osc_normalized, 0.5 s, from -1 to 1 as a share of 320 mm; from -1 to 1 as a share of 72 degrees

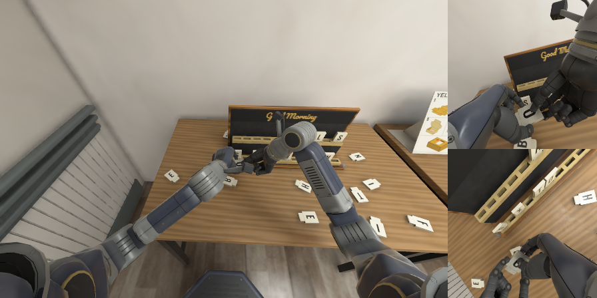R 495 -54 945, 4 87 -50, 32 -49 -82, 4, tips 17 51 120, 21 70 126, 3 71 126, -10 40 66, -21 39 60. L 495 -28 937, 32 -41 -85, -95 -13 -29, 25, tips 16 -18 124, 15 -72 125, 7 -45 63, -10 -43 56, -22 -41 51. Base. Camera 114 3 1418, 69 3 -72, 4 -100 0

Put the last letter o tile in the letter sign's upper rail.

[0.002, -0.033, 0.015, 0.000, 0.000, 0.000, 1.00, 0.000, 0.000, 0.000, 0.000, 0.000, 0.000, 0.000, 0.000, 0.000, 0.000, 0.000, 0.000, 0.000, 0.000, 0.000, -0.011, 0.006, 0.042, 0.000, 0.000, 0.000, 0.19, -0.003, 0.033, 0.000, -0.001, -0.040, 0.001, 0.000, 0.005, 0.017, 0.002, 0.005, 0.013, -0.001, 0.002, 0.009, 0.000, 0.000, 0.000]
